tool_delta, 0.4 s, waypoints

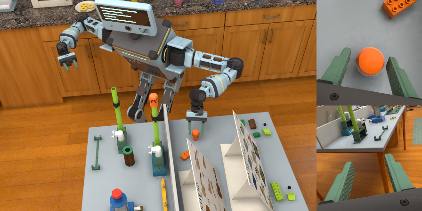R -606 1355 1703, 45 9 -89, -89 -1 -45, 48. L 132 1469 1242, -7 83 -56, -99 0 12, 56. Base. Camera 1514, -4 71 71, 100 5 0

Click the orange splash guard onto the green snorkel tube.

R500500500500500500500 L500500504500500500500 B500500500
